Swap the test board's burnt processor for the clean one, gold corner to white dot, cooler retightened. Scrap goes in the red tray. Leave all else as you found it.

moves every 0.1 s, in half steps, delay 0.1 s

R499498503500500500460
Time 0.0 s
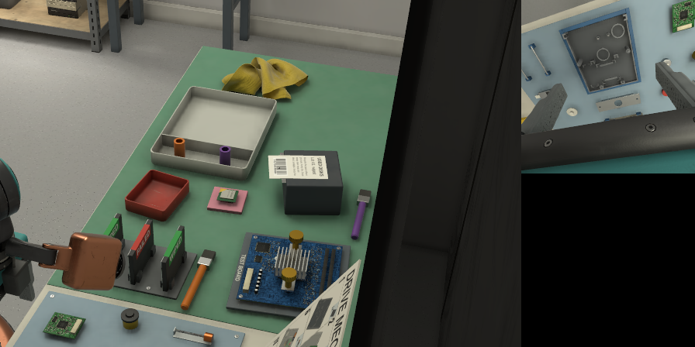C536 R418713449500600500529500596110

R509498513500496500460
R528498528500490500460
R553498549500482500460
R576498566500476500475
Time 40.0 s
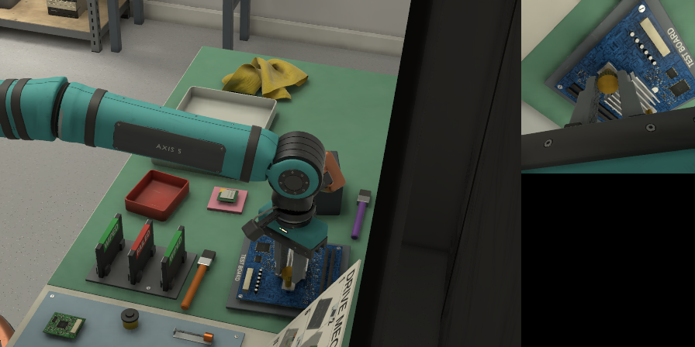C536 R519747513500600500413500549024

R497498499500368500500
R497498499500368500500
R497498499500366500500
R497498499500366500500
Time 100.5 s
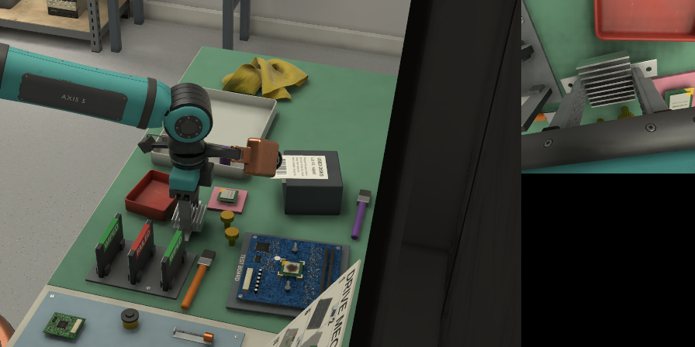C536 R473756559500600500516500599056

hold
hold
hold
R497500499500500500511
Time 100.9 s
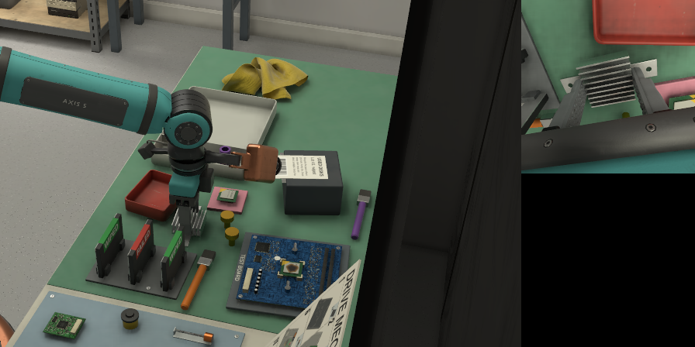C536 R473758559500600500516500599056

hold
R497498499
hold
R497492499
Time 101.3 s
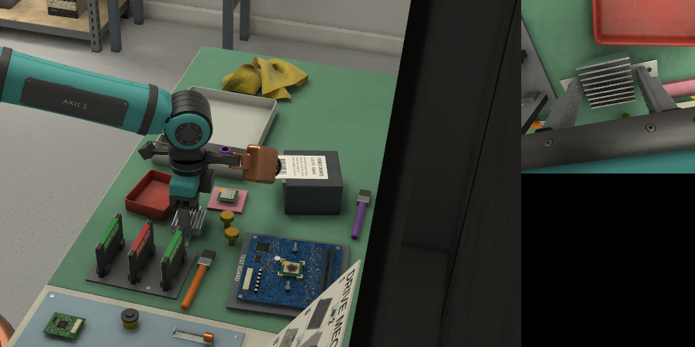C536 R473758559500600500516500599067

R497474499
R499450498
R504414495
R512390489
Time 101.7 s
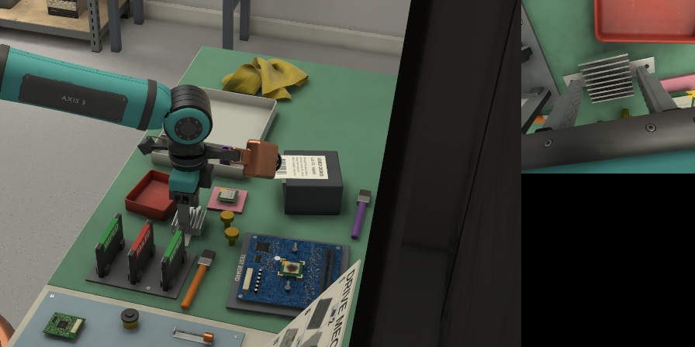C536 R473754559500600500516500599067

R537384471
R563398453500500500481
R593432432
R611462418
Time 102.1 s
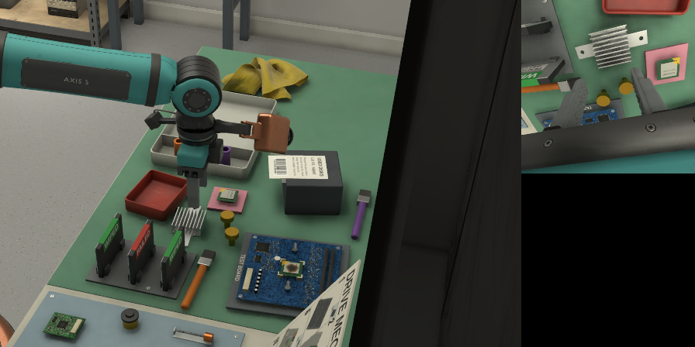C536 R479737555500600500516500599048

R622486410
R626496405
R626506405
R625516406
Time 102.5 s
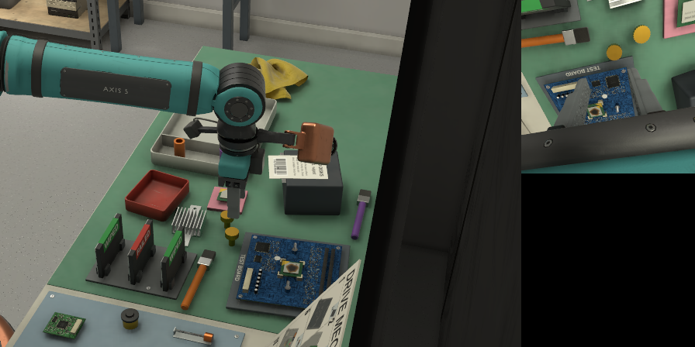C536 R498735541499600500516500599048

R617534413
R605552421
R577562441
R548562463
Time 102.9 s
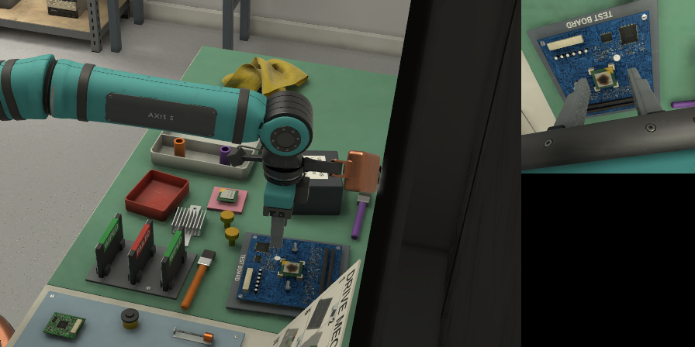C536 R518742527499600500516500599048

R522544482
hold
R501508497
hold
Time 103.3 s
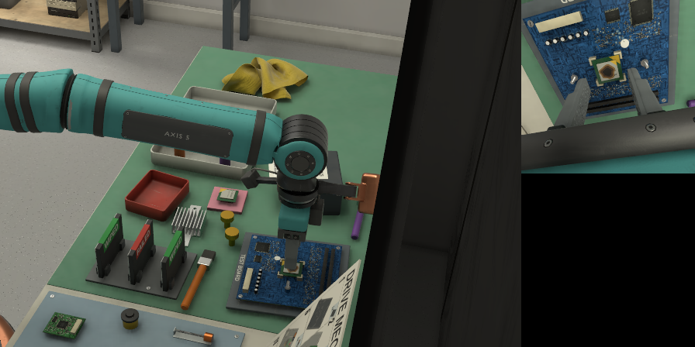C536 R521747525500600500516500599048

hold
hold
R497516499
R497532499500498500500
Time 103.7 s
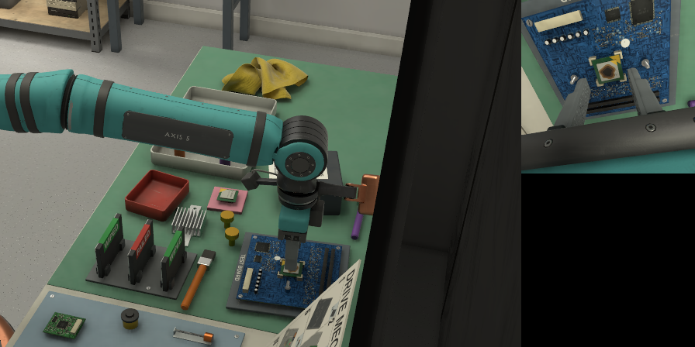C536 R521748525500600500516500599048

R497544499
R497544499
R497530499
hold
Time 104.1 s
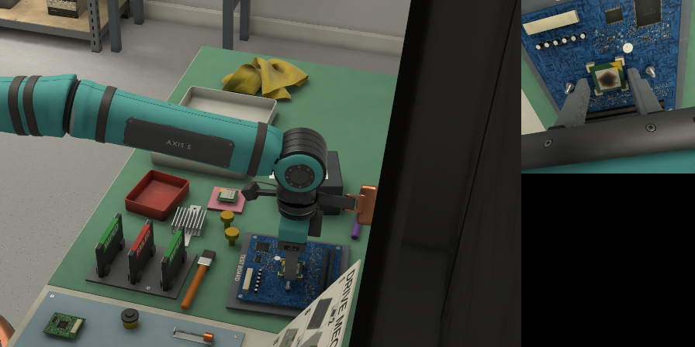C536 R521754525500600500515500599048

hold
R498498501502500499496
hold
R497496499500500500496
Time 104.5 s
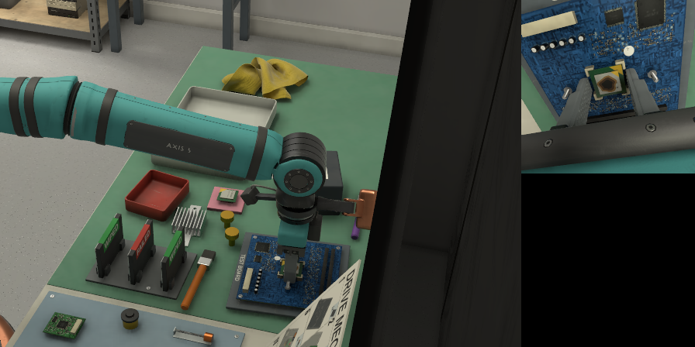C536 R521756525500600500515500599044

hold
R497496499500500500496
hold
R499498498500500500496
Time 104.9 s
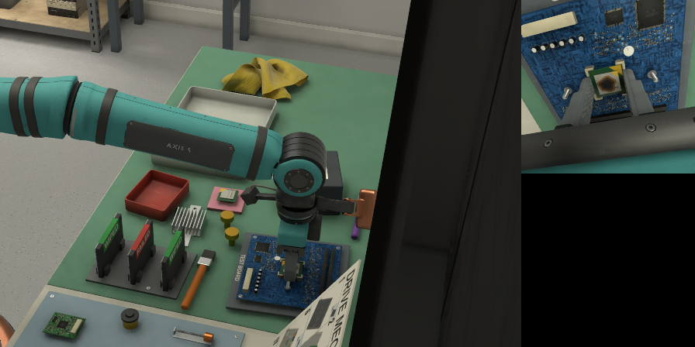C536 R521756525499600500515500599037

hold
R499498498499500498496
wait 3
R497482499
R496466502
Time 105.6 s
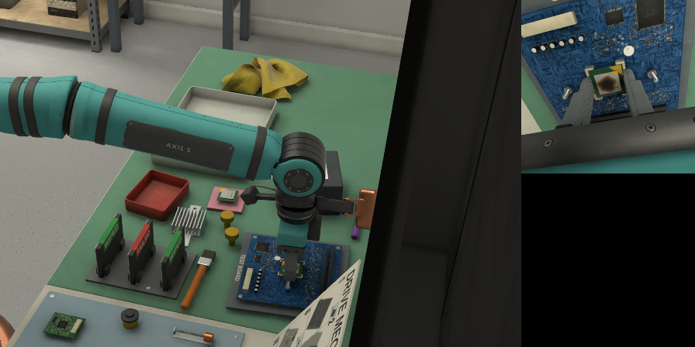C536 R521756525500600500515500599037

R483450511500502500500
R466446525500504500500
R434452551500506500500
R407462572500510500500
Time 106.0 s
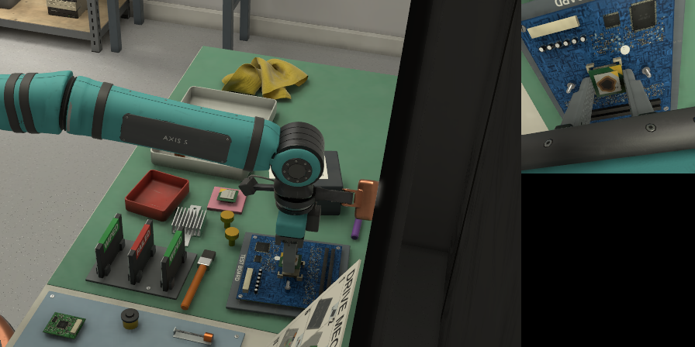C536 R518749527500600500516500599037

R387472590500512500500
R377482597500514500500
R376490598500514500500
R374494599503514501500
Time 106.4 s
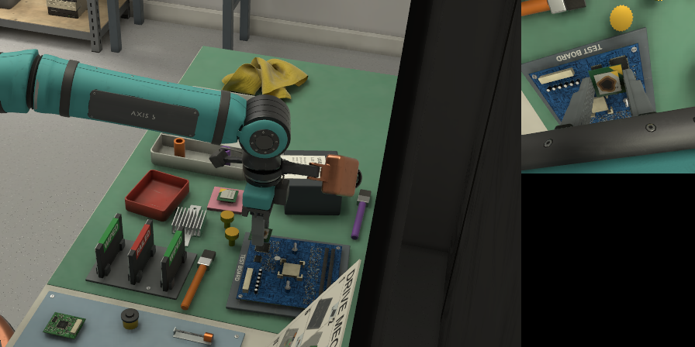C536 R502745541500600499523501597037

R374496599503514501500
R374496599503514501500
R373498602500514500500
R372500600500514500500
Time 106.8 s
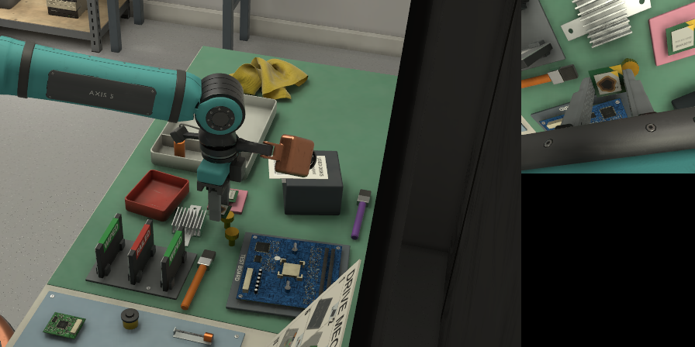C536 R483745556500600500530500595037

R374502599500512500500
R380506594501512502500
R399510579501510502500
R423514559503508501500
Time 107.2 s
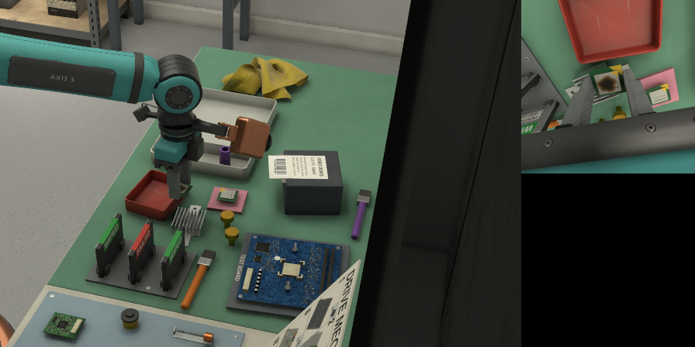C536 R464746572500600499536501593037

R453512534
hold
R489500506500502500500
R496498502
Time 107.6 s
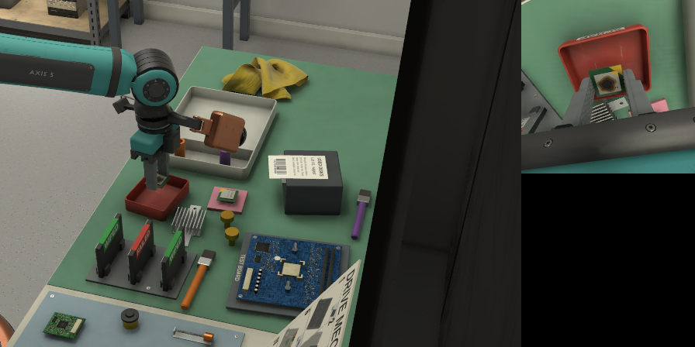C536 R456748577500600500539500592037

hold
hold
R497512499
R497528499
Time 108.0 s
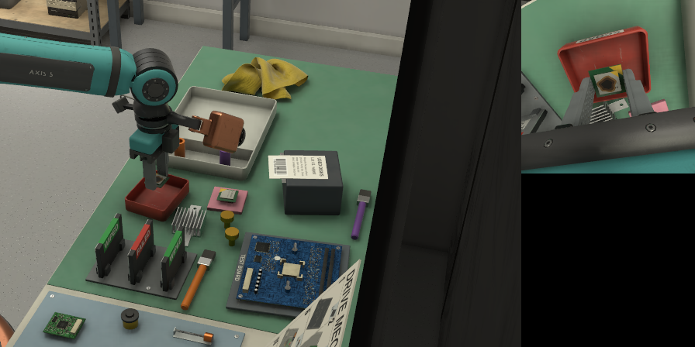C536 R456748578500600500539500592037

R497546499
R499554498
R497550499
R499538498
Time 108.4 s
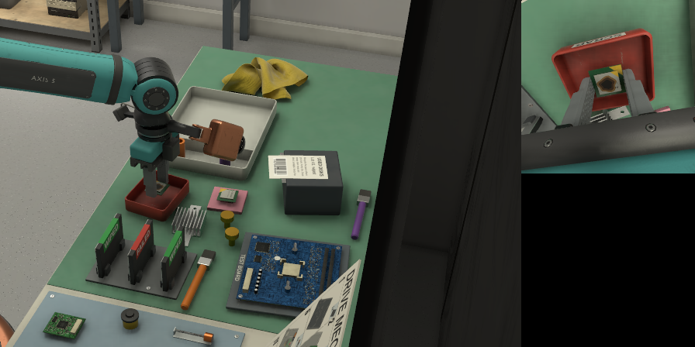C536 R456755578500600500539500592037

R497522499
hold
hold
hold
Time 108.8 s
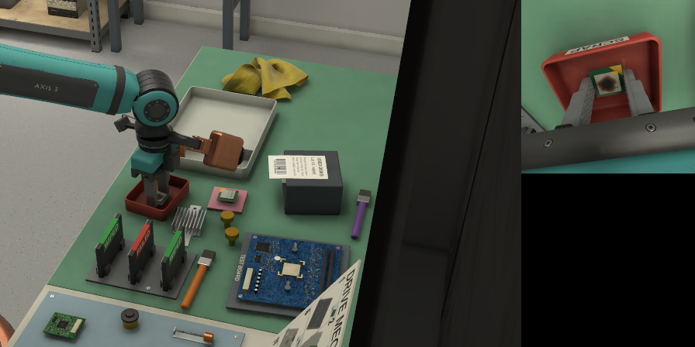C536 R456759578500600500539500592037

hold
R497498499500500500510
R497498499500500500508
hold
hold
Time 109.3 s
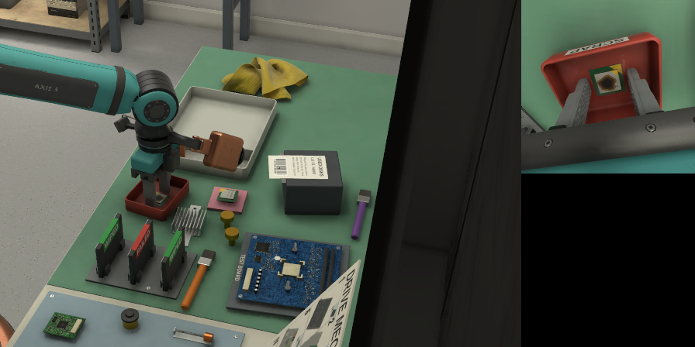C536 R456759578500600500539500592045

R499486498
R499464498
R499436498
R501410497
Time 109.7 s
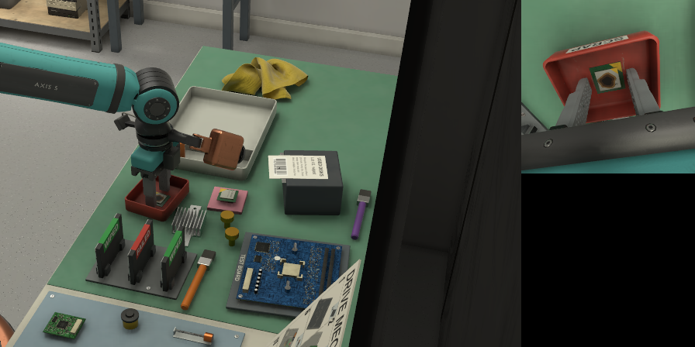C536 R456756578500600500539500592045

R512392498500496500500
R536378499500492500500
R569388502500486500505
R603412502500480500500
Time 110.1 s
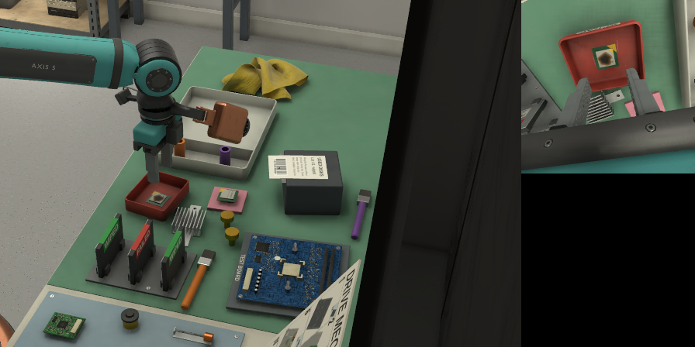C536 R461738578500600500536500593045

R628446502500476500500
R646476502500472500500
R636500500500474500500
R609516501500480500500
